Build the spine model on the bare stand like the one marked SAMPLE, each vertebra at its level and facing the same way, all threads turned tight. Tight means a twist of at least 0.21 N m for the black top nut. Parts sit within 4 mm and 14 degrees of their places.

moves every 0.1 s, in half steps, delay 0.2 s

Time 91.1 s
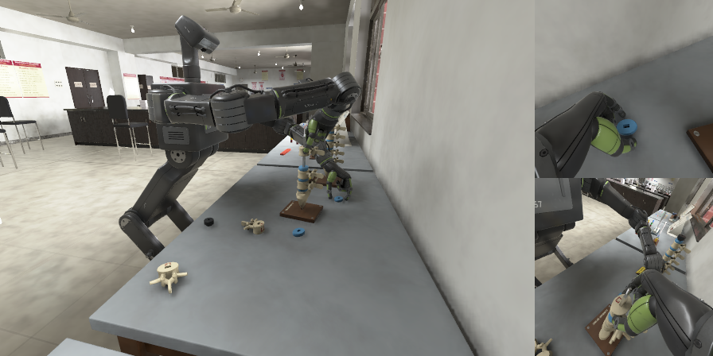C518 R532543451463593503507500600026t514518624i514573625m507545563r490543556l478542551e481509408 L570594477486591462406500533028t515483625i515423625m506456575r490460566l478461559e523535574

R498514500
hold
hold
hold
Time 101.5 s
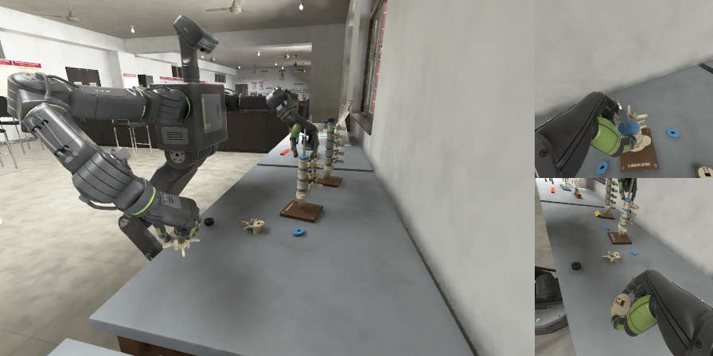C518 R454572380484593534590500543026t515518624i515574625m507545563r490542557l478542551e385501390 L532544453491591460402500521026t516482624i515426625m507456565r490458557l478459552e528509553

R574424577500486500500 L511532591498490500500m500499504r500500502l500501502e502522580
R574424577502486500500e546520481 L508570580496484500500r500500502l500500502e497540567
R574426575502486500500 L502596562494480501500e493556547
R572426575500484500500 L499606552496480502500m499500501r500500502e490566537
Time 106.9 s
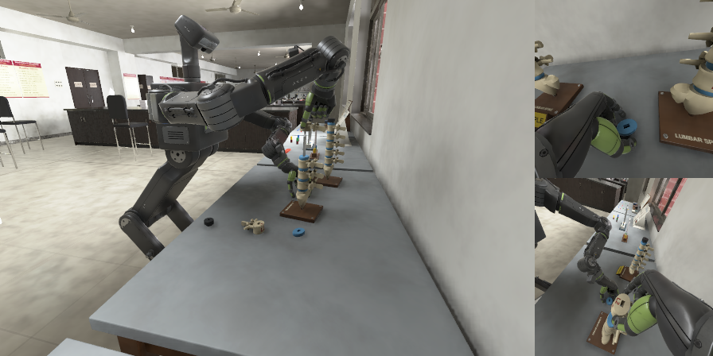C518 R533522451466593516543500590026t515518624i515574625m507545563r490542556l478542551e475506403 L535594484503588453400499492027t516482624i515424625m506456574r490459566l479461560e521539579

R498542502500502500500t500513498i502488498 Lt499495500
R500554502 Lt499495500i499505500
R500564502 Li499505500
R500566502500500498500 Lt499496500i500505500
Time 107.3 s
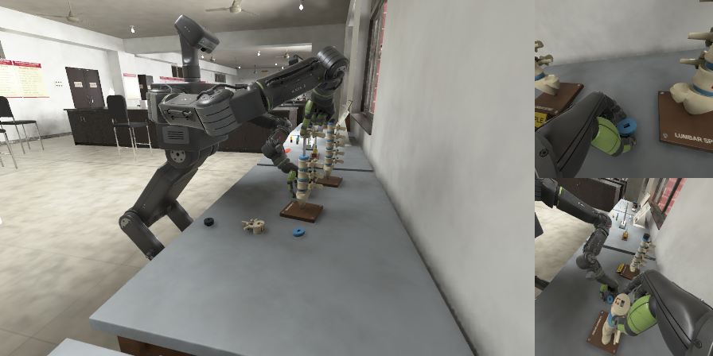C518 R533528451466593516544500590026t515518624i515574625m507545563r490542556l478542551e474509402 L534594484503588453400499492022t516479624i516428625m506456574r490459566l479461560e521539579

R500552502 Lt499495500i500506500
R500534502 Lt499495500i500506500
R500516502 Lt499498499i500502499
Lt500494498i501506498m500500499r500500499l500500499
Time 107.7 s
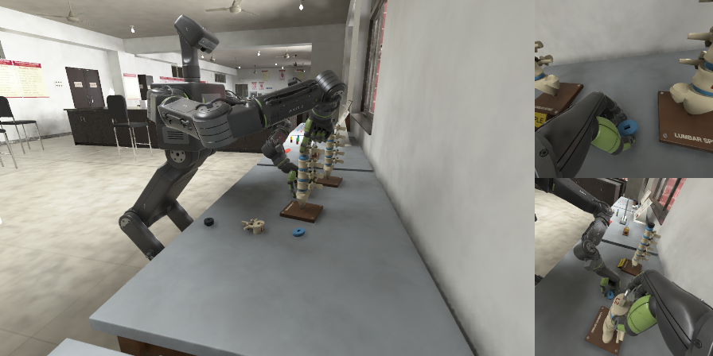C518 R533541451466593516543500590026t515518624i515574625m507545563r490542556l478542551e472516401 L534594484503588453400499493017t516477625i515432626m506456574r490460566l479461560e521539579

Lt500490497i501510497m501500497r500500497l501500497
Lt500487497i501511497
Rt500509499i500492499 L500494502m500500497r500500497l501499497
Rt500503500i500497500 L500474502m500500497r500500497l501499497
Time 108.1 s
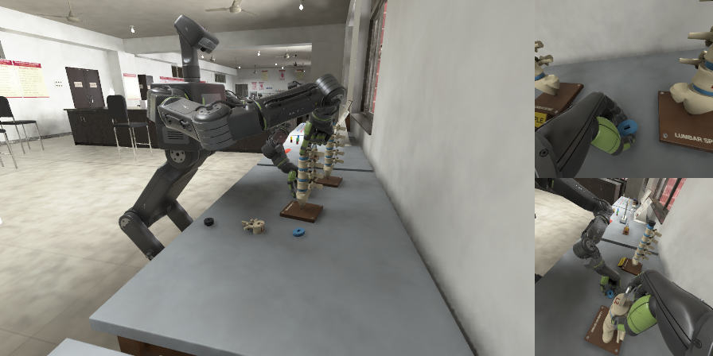C518 R533542451467593516543500590026t515518624i515574625m507545563r490542556l478542551e472517401 L534594484503588453400500492016t516476624i515434625m506456572r490460564l479461558e521539579

Rt500499500i500501500 L500446500t500491498i501509498m500500497
R498498502t499497500i500503500 L503418494500506500500t500494499i501505499m500500497r500500497l500500498e516456502
R500494500t499495500i500505500 L509398489500514500500t500495499i501504499m500500497r500500497l500500498e521438504
R510476497i500506500m500499505r500500503l500498504 L514384482500522500500i501505499r500499498l500499499e521426508
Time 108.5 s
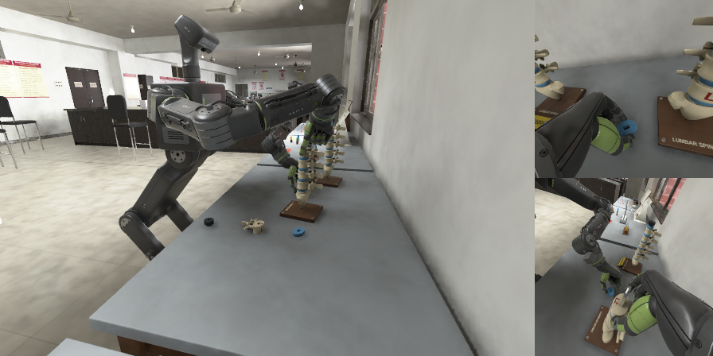C518 R533542451467593516543500590029t515516624i515575626m507545563r490542556l478542551e472517401 L535587484503588453400500493016t515475624i515434625m507456569r490460561l479460555e522537580

R521456488m500500506r500499504l500499503 L518380478500526500500e517426508
R536452460500494500500t500499500i500502500m500500507r500498507l501498506 L522376476498528500500e513424505
R539464432500490500500t501501500m500500506r500499504 L522378476498528500500e509426505
R499476416500482500500m500499505r500500504l500500503 L521378474500530500500e508428497
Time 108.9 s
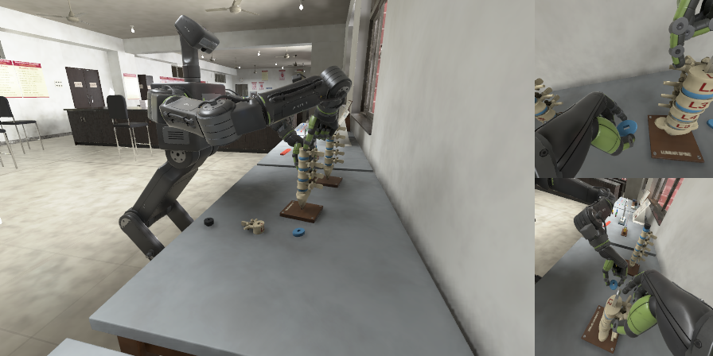C518 R537537448467593516543500590035t515512624i515581626m507544568r490542559l478540554e474514402 L538562480496588454400500509016t515476624i515433625m507456566r490459559l479459553e526522581

R447490413498476500500r500500502l500500502 L519380474500530500500e505434491
R413516420498474500500r500499503l500500502 L513380467500530500500e502440482
R405536435500476498500r500500502 L510378459498528498500
R409574455500478500500r500500502e433546451 L497412450500522500500
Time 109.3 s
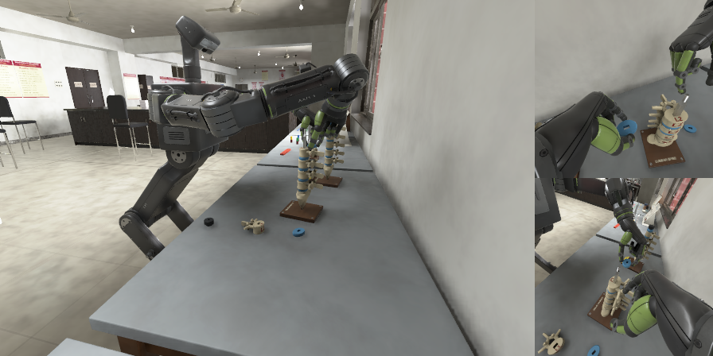C518 R533533430464593511530500595034t515513624i515581626m507543574r490541564l478540558e476510404 L542537474485588455405500531016t515476624i515433625m507456566r490459559l479459553e527507580

R417582472500480500500e433538459 L490426441500516500500
R426598487498482502500e434540468 L485462449500510500500
R431604497498486502500 L484486463
R434602503500486500500 L490494483
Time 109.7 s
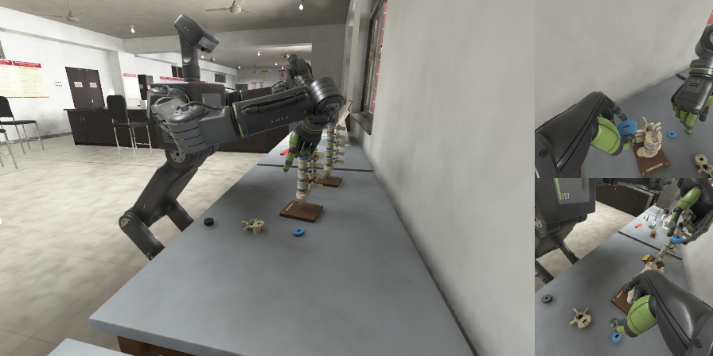C518 R514549421463593506515500599034t515513624i515581626m507543574r490541566l479539559e461517393 L541519462479588458411500545016t515476624i515433625m507456566r490459559l479459553e528496571

R436600502500488500500
R444596502500490500500
R458586502500492500500
R474566503500494500500
